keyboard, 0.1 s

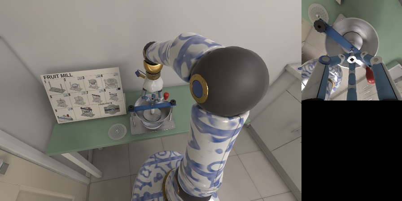R 10 502 430, 0 100 0, 93 0 36, 15, tips 0 -16 145, 14 9 146, -12 8 146. Base. Head -11 50. Camera 1548, 0 77 64, 100 0 0

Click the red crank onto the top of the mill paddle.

> a1 f4 z17
